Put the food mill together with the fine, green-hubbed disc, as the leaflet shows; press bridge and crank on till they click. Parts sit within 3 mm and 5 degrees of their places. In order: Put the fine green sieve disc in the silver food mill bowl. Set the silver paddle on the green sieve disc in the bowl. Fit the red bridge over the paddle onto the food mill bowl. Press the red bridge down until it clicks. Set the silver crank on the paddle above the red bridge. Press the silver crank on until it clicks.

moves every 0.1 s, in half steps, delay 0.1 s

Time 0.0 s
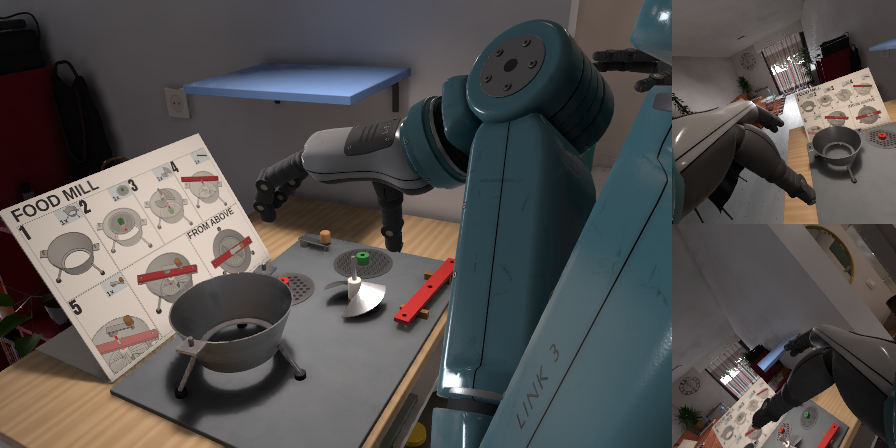C526 R596538438400501495495487599096t515488623i521606624m504606625e668553349 L496553362479588543594531483096t515512623i521394624m504394625e514563280

hold
B501499504
B503497514
B505495527
B507492540
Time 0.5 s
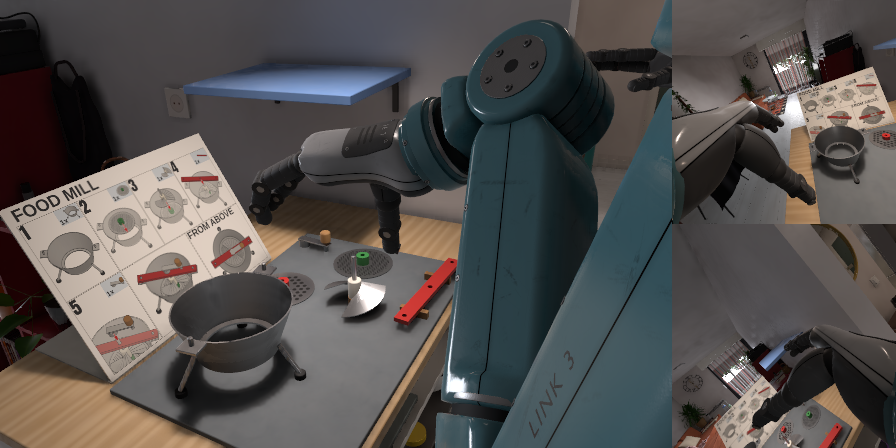C526 R592538439400501492492487599096t515488623i521606624m504606625e668553351 L495553360478588543594531486096t515512623i521394624m504394625e514563280

B509489551
B512488560
B513487567
B514486571
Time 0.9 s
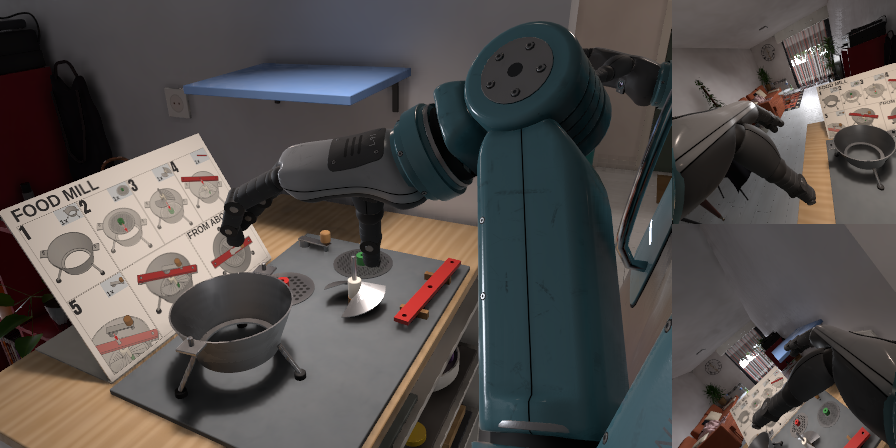C526 R572538445403501475475487596096t515488623i521606624m504606625e662553370 L490553351471588539595531502096t515512623i521394624m504394625e521563275

B514486572
B514486571
B513487567
B511488561
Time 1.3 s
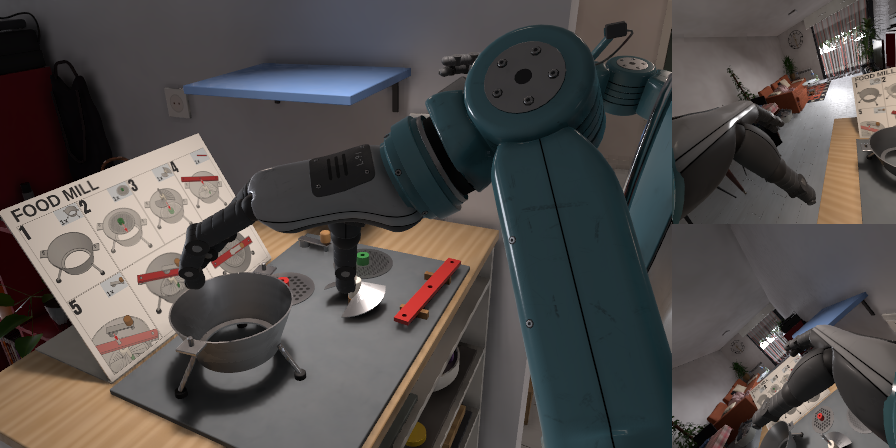C526 R541538448412501452452487587096t515488623i521606624m504606625e645553400 L484553337462588530592531525096t515512623i521394624m504394625e535563271

B510489553
B508491543
B506494530
B503497517
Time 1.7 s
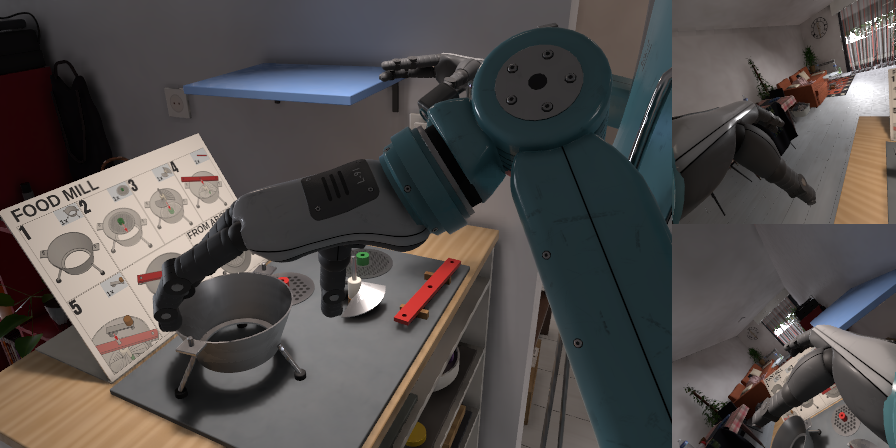C526 R525538447419501441442487580096t515488623i521606624m504606625e635553411 L483553329459588525588531537096t515512623i521394624m504394625e541563270

hold
hold
hold
hold
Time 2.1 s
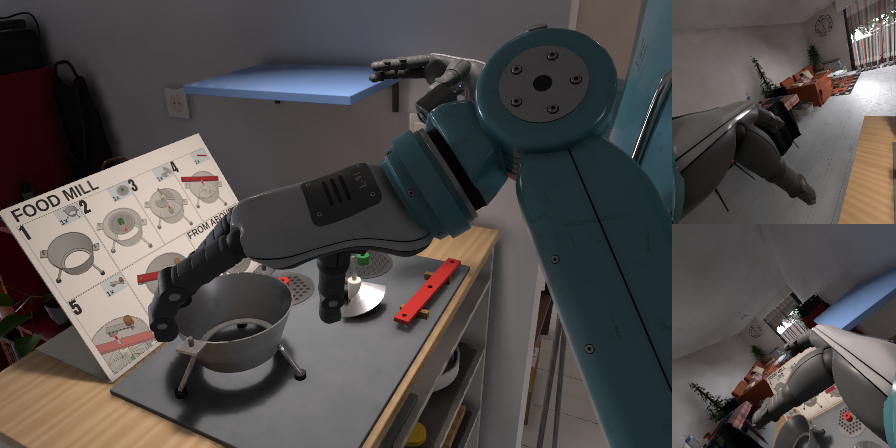C526 R523538446420501440440487579096t515488623i521606624m504606625e632553414 L483553327458588524587531538096t515512623i521394624m504394625e543563270

hold
hold
hold
R497498510511496499500t500501501i500499501m500498500
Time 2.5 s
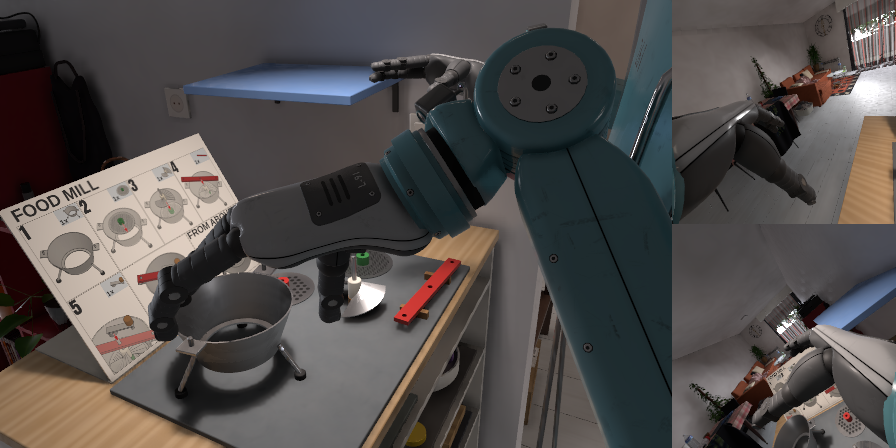C526 R523538446420501440440487579096t515488623i521606624m504606625e632553414 L482553327458588524587531538096t515512623i521394624m504394625e543563270

R492498519523490499500t500507501i500493501m500493500
R491498524530486498500t500511501i500488501m500488500
R490500526532486497500t500515501i500486501m500488500
R491504524534486498500t500513500i500488500m500488500
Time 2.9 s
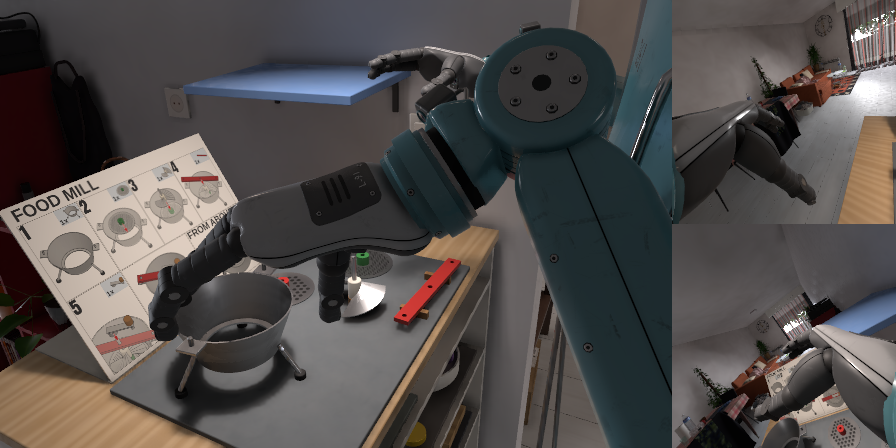C526 R521538451426515435433473570081t515499624i521594626m504595625e628553422 L482553328458588524587531538096t515512623i521394624m504394625e543563270

R492508520534486498500t500512500i500489500m500488500
R492512519534486498500t500502500i500501500m500499500
R492514519534486498500t500514500i500492500m500495500
R492514519534486498500t500503500i500498500m500498500
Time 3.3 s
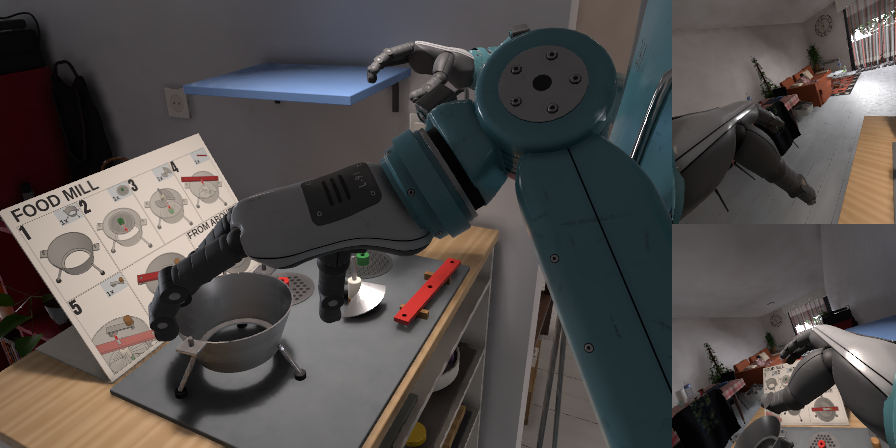C526 R520541455433533433426459554063t515509625i521587626m504588625e623552430 L482553328458588524587531538096t515512623i521394624m504394625e543563270

R492516519534486498500t500503500m500495500
R493516517534486498500t500503500i500497500m500498500
R491516516534486498500t501519497i500487498m500494499
R491516516534486498500t500499500i500499500m500498500
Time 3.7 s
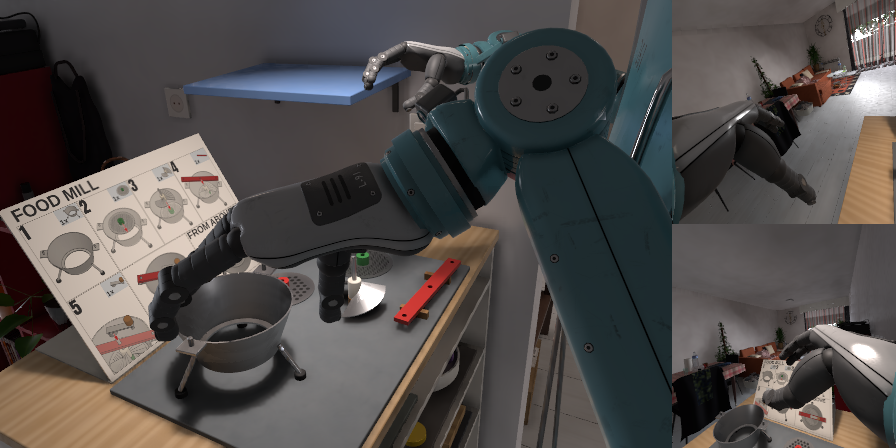C526 R519545458440548436422450536053t515515625i521581626m504583625e620551435 L483553328458588524587531538096t515512623i521394624m504394625e543563270

R493518517535486496500
R493516517534486498500
R493516517534486498500
R492518514534486498500
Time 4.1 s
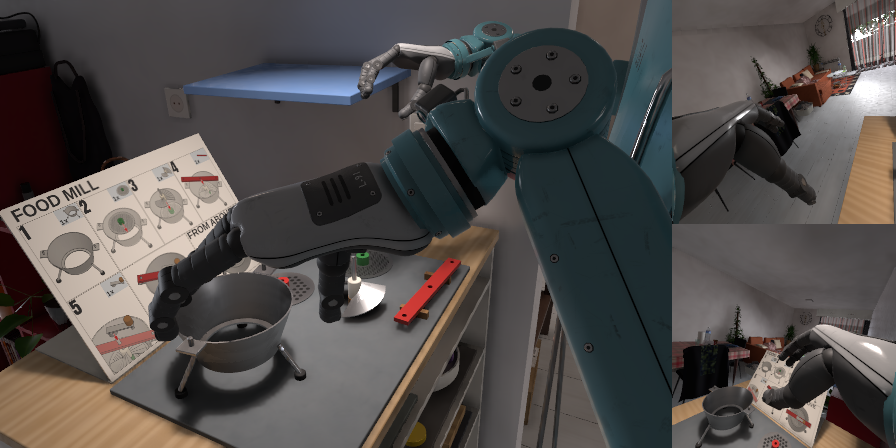C526 R517549462447564444418445514053t515513625i521581626m504581625e615548442 L483553328458588524587531538096t515512623i521394624m504394625e543563270

R492516514534486498500
R493516515534486498500
R493518515534486498500
R493518515535486496500e491478524
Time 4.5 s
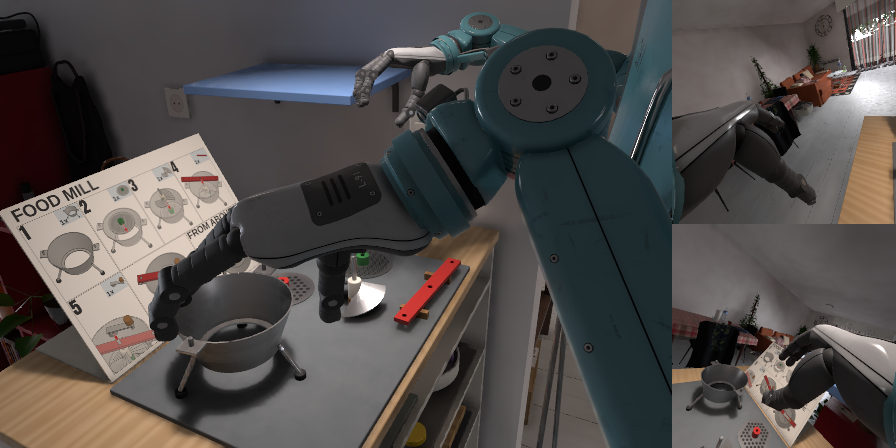C526 R516553466454578457417446491054t515513625i521581626m504581625e612545447 L482553328458588524587531538096t515512623i521394624m504394625e543563270

R492516514534486498500e491478524
R492518514534486498500
R493520515534486498500
R493518515534486498500
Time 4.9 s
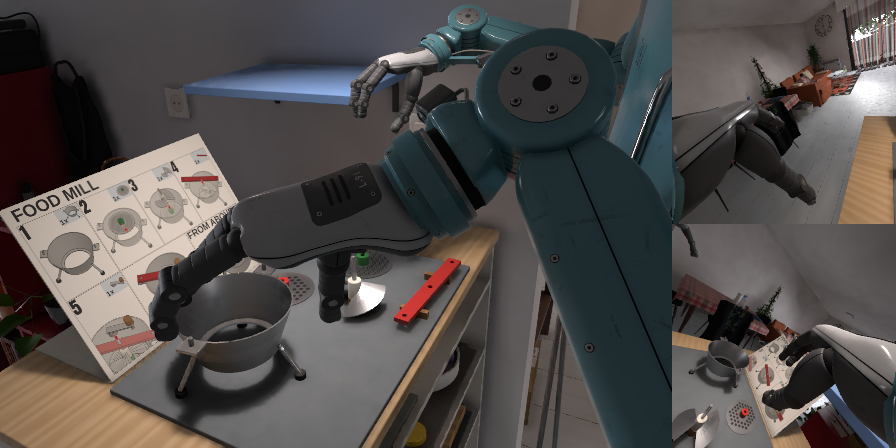C526 R514558470460588476418454467054t515513625i521581626m504581625e609540453 L483554328458588524587531538096t515512623i521394624m504394625e543563270

R494518513534486498500
R493518515534486498500
R492518514534486498500
R492520514534486498500
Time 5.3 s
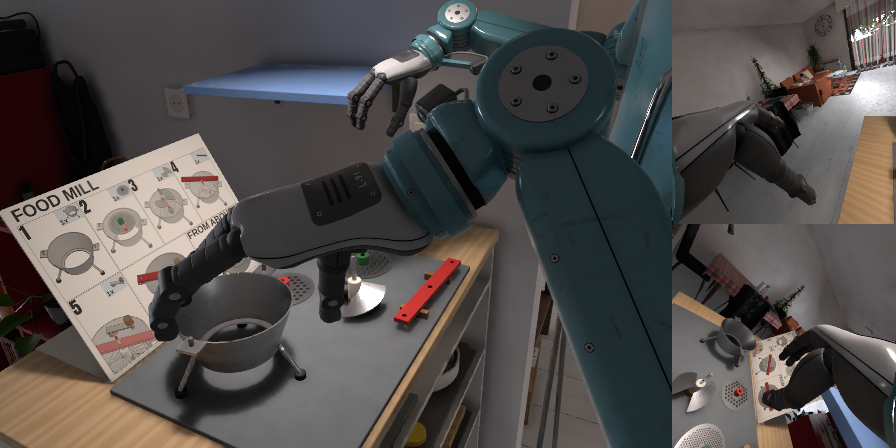C526 R513562473463593493421464450054t515513625i521581626m504581625e608538455 L483553327458588524587531538096t515512623i521394624m504394625e543563270

R494520513534486498500
R494520513534486498500
R494520513534486498500
R494520513534486498500
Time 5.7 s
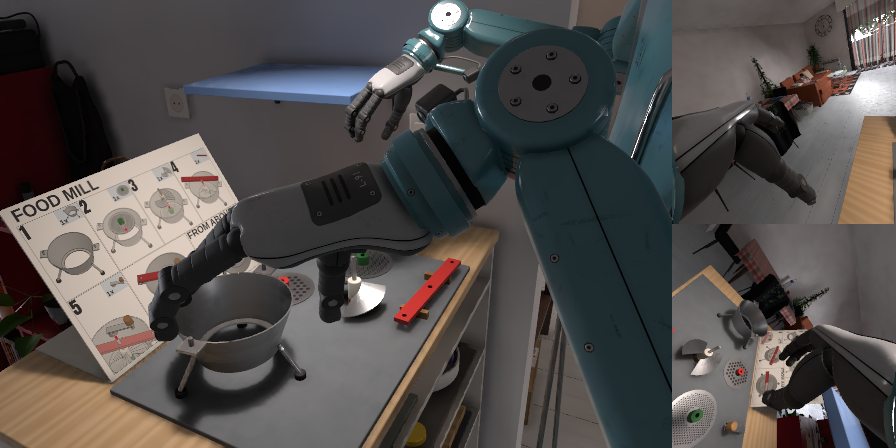C526 R512566477464593512427480435054t515513625i521581626m504581625e607536457 L483553328458588524587531538096t515512623i521394624m504394625e543563270

R494520513534486498500
R497518511530488498500
R497514510523490499500
R498510508515492498500
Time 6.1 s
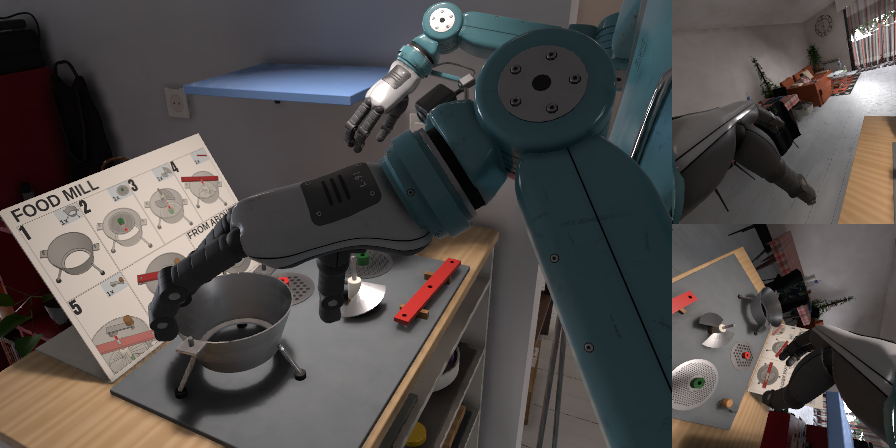C526 R511570480464588530433498426054t515512625i521581626m504581625e606535458 L482553328458588524587531538096t515512623i521394624m504394625e543563270

R497506503511496499500
hold
R500502500
hold
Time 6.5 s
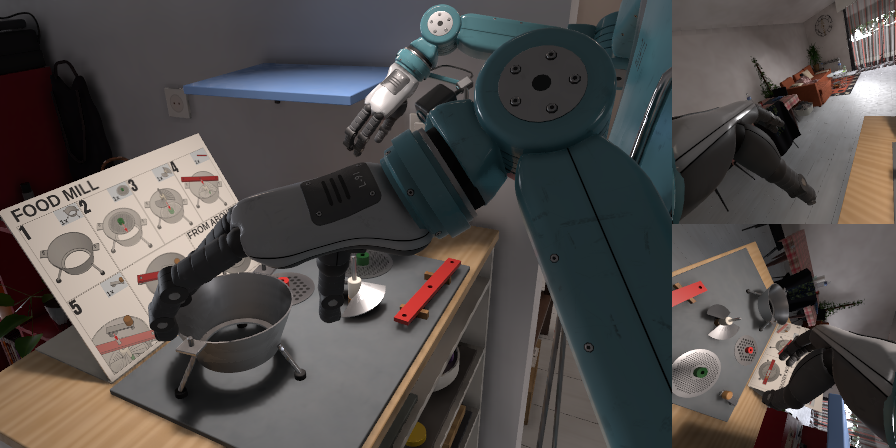C526 R511571481464586535435503424054t515513625i521581626m504581625e606535458 L483553327458588524587531538096t515512623i521394624m504394625e543563270

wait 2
R500504500e501502502 L500506500e501508502
R500516500e501512504 L500516500e501518502
R500528500e501524502 L500528500e503530503
R500538500e501534502 L499536502e508540507
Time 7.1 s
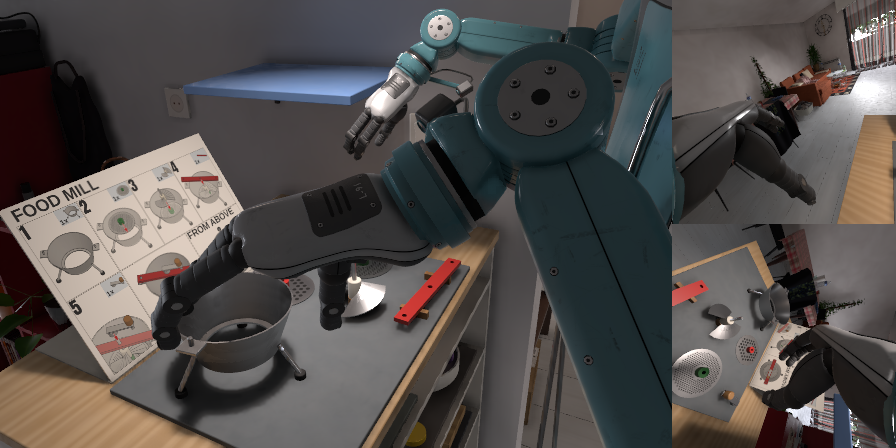C526 R511574481464586535435503424054t515512625i521581626m504581625e606536458 L483556327458588524587531538096t515512623i521394624m504394625e543565270

R500546500e500540500 L499546502e514546508
R500554500e500544500 L498556501e518548503
R500552500e500544500 L498554499e513546500
R500546500e500542500 L498548499e504544501
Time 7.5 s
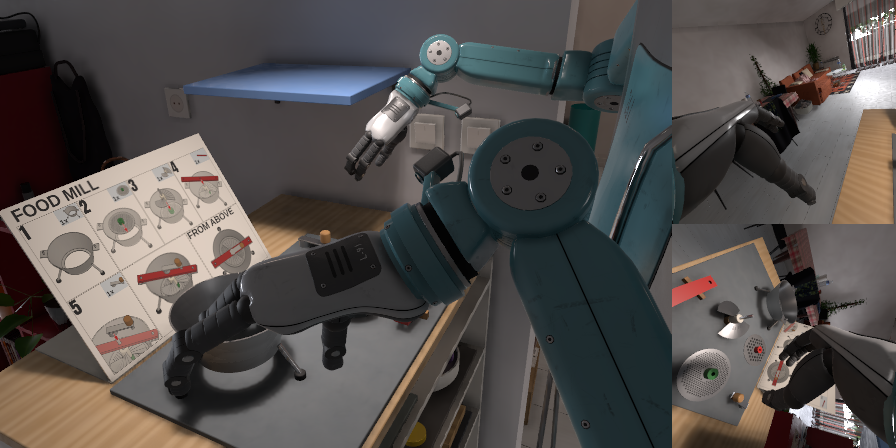C526 R511584481464587534435503424054t515513625i521581626m504581625e606544459 L482567328459588524587531538096t515512623i521394624m504394625e546574271

R500540500e499542502 L500544500501500498500e499544502
R500542500e499542502 L500546500499500498500e498544501
R500544500e499542502 L498548501e498542501
R500542500e499540502 L498546501e498542501
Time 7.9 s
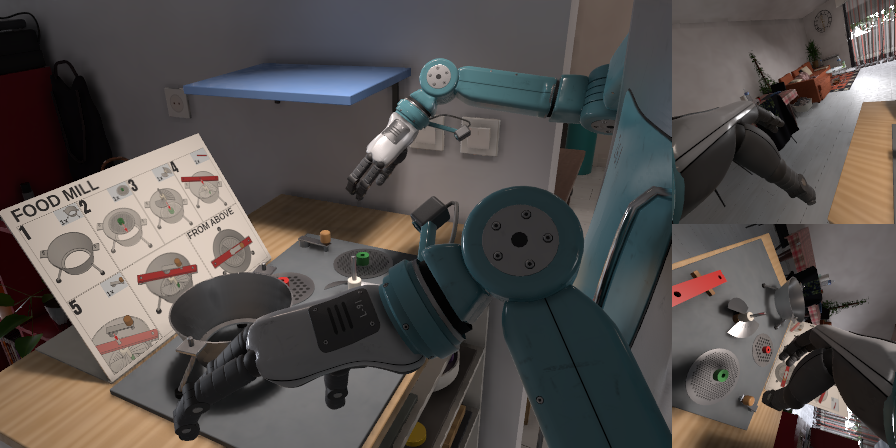C526 R511594481464587534435503424054t515513625i521581626m504581625e607553459 L482577328459588524587530538096t515512623i521394624m504394625e546584271

R500540500e499540502 L498546499501500498500e500542500
R500542500e499540502 L498548499e500542500
R500544500e499542502 L499550502499500498500e500544500
R500544500e499542502 L499550502e498544501
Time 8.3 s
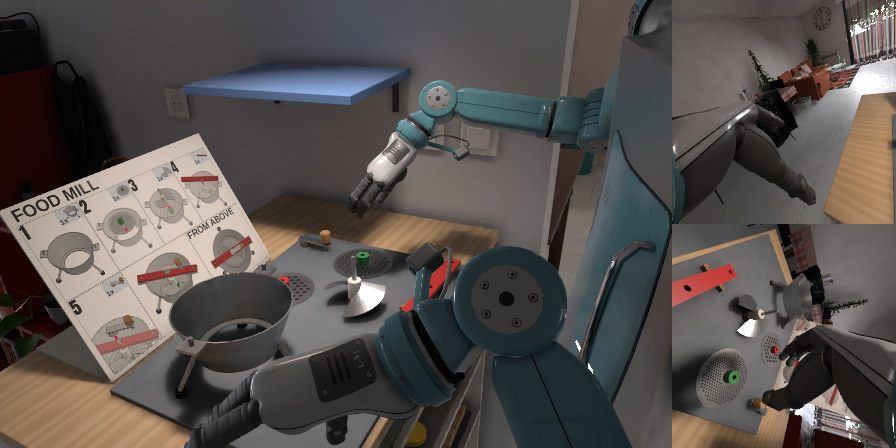C526 R510604481464587534435503424054t515513625i521581626m504581625e607564459 L482588328460589524588529538096t515512623i521394624m504394625e546595271

R500542500e499542502 L498546501e498544501
R500542500e499542502 L498548499501500498500e498544499
R500542500e499542502 L498548499e498544501
R500542500e499542502 L498550499499500498500e497544503
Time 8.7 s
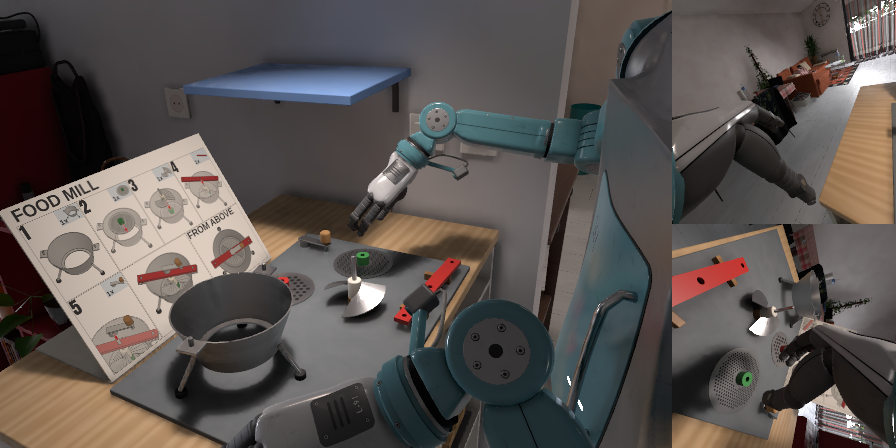C526 R510613481464587534435503424054t515513625i521581626m504581625e607573459 L481599328462589523588528538096t515512623i521394624m504394625e546605271

R500542500e499542502 L498552501499500498500e498544501
R500540500e499540502 L498548501499500498500e497544503
R500532500e499538504 L498538499499500498500e493544508
R500520500e501528504 L498526499e493534508
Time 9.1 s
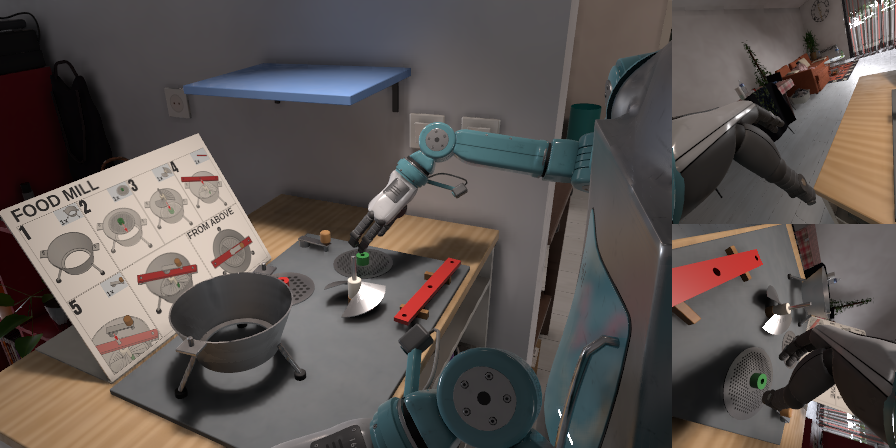C526 R510621481464586534435503424054t515512625i521581626m504581625e607582460 L481609328463590522589527538096t515512623i521394624m504394625e545614271

Re499514502
hold
hold
hold
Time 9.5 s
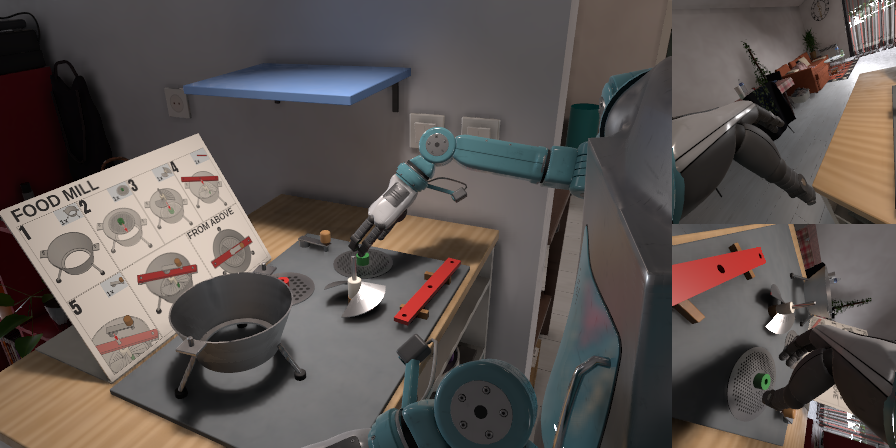C526 R511622481463586535435503424054t515512625i521581626m504581625e607583460 L481610328463590522589527538096t515512623i521394624m504394625e544616272

hold
R494518507493498494500t500501500i500498500m500498500
R487530515486498490500t500505500i500495500m500495500
R482534518484498489500m500495500
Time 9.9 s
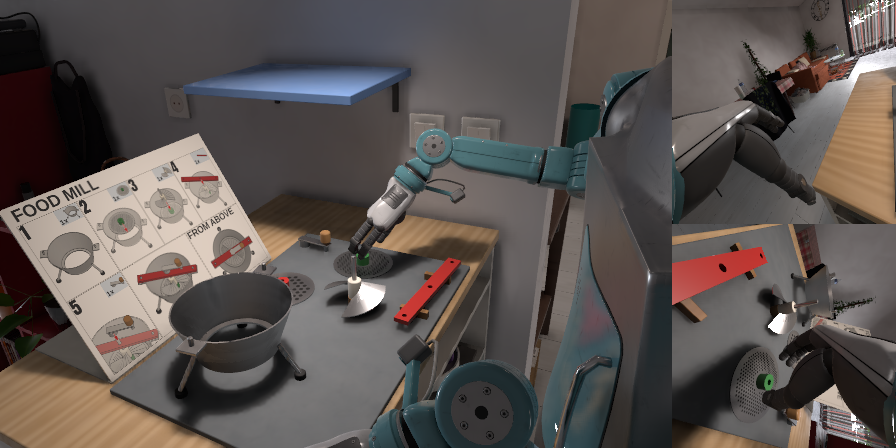C526 R510625482466589531436502423053t515513625i521581626m504581625e606583460 L481610328463590522589527538096t515512623i521394624m504394625e545616272

R485532514488498490500i500495500m500495500
R491524508493498494500t500504500i500494500m500495500
R494516505497500497500t500504500i500494500m500495500
R497512503t500504500i500494500m500495500
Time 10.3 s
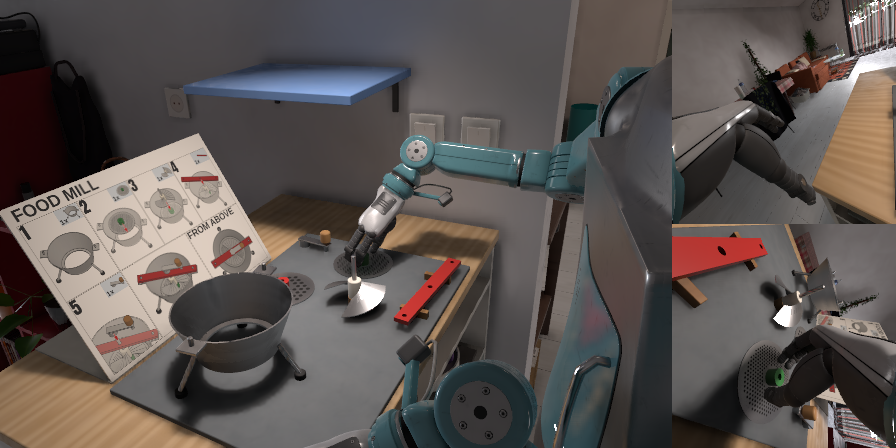C526 R507631485471593524437500422039t515519625i521572626m504573625e597584462 L481610328463590522589527538096t515512623i521394624m504394625e545616272

R497508503t500504500i500494500m500495500
Rt500505500i500494500m500495500
Rt500505500i500493500m500495500
Rt500505500i500493500m500495500
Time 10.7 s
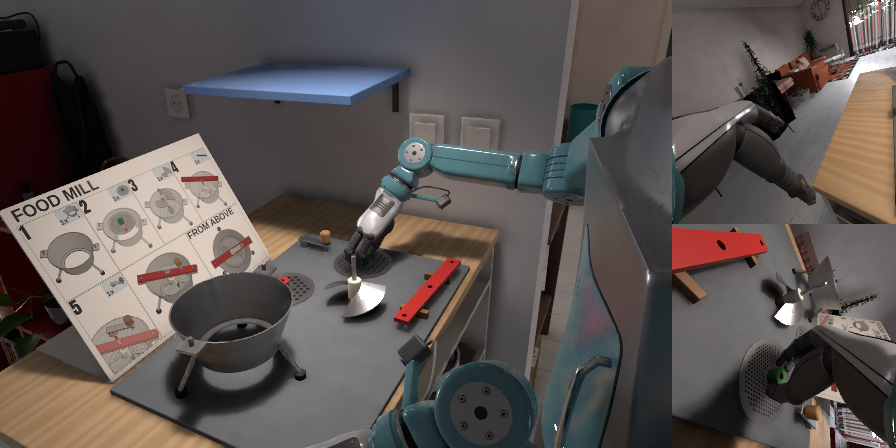C526 R507631485471593524437500423029t515523625i521567626m504568625e596585462 L481610328463590522589527538096t515512623i521394624m504394625e545616272

Rt500505500i500493500m500495500
Rt500505500i500493500m500495500
Rt500501500i500498499m500495500
Ri500498499m500495500
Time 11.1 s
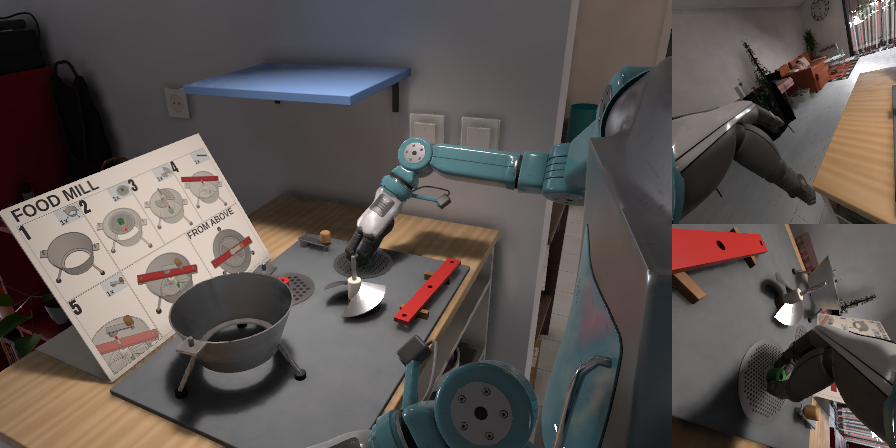C526 R507631485471593524437500423020t515526625i521562626m504562626e596585462 L481610328463590522589527538096t515512623i521394624m504394625e545616272

Rt500509498i500491498m500498499
Rt501517495i500487496m500496497
Rt502523493i499483494m500494496
hold
hold
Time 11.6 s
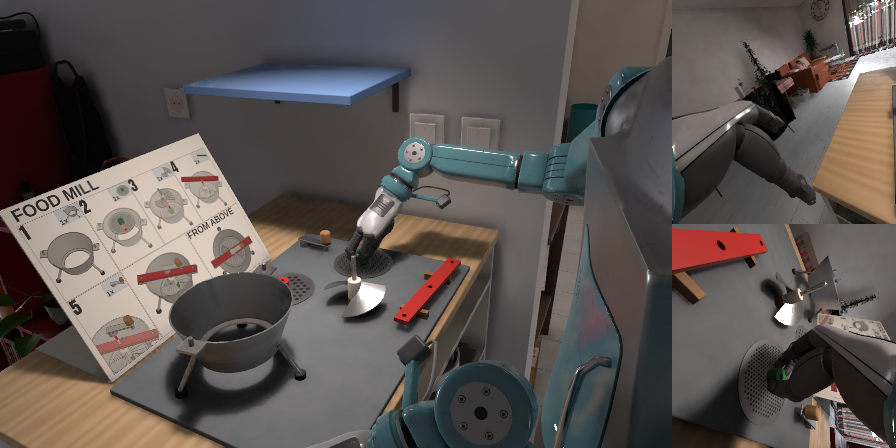C526 R507631485471593524437500423017t515528624i521560626m504561625e596585462 L481610328463590522589527538096t515512623i521394624m504394625e545616272

R496478493501498498500
R488450484
R480428475500498500500t501515496i500489497m500496499
R479420466499496502500t501516495i500488496
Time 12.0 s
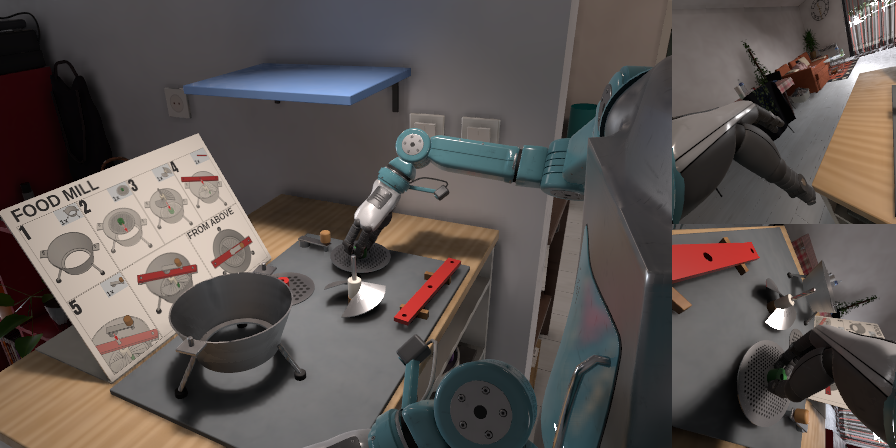C526 R505625483471593523437500422017t515528624i521559626m504561625e596583463 L481610328463590522589527538096t515512623i521394624m504394625e545616272

R474414461499496502500t502518494i499487495m501495498
R470414453500496500500t502520494i498486495m501493497
R469422445500494500500t502521494i498485495
R471436437
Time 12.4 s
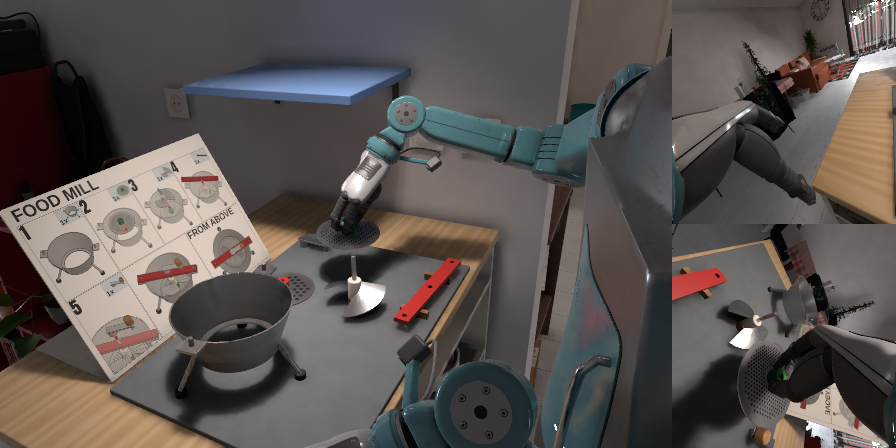C526 R499607473470593523440500420017t515529624i521559626m504561625e593578466 L481610328463590522589527538096t515512623i521394624m504394625e545616272

R472454427498496499500i499485494
R471468416498494499500
R470482405499494502500
R472492400499496502500
